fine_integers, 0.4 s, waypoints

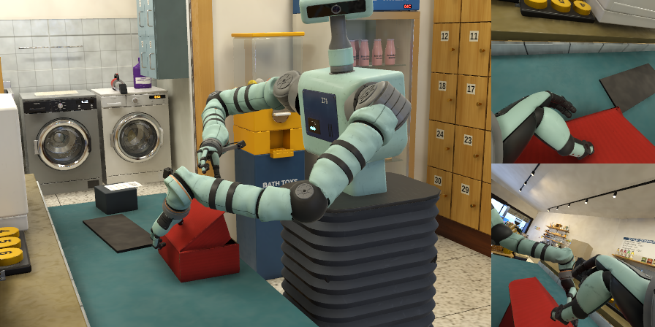R 391 -60 214, 13 70 -70, 66 47 59, 40, tips 13 3 105, 13 75 105, 5 37 62. L 520 -9 91, -44 -71 -54, -77 -1 64, 55, tips 13 -6 104, 18 -73 105, 3 -73 105. Base. Camera 874 1444 588, -35 -91 -21, -93 37 -2
39121,-5980,21353,-10440,-25510,-11307,4044,1285,287,10472,1294,7525,10529,539,3656,6216,52032,-854,9120,17336,-12684,917,5488,1272,-568,10446,1767,-7308,10513,326,-7324,10523,0,0,0

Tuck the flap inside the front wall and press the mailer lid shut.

39127,195,19011,-10208,-25669,-11173,4059,1277,253,10463,1298,7540,10529,538,3642,6136,51997,-803,8960,17346,-12729,951,3959,879,-1061,10428,1765,-7319,10513,327,-7335,10526,1,-3,1
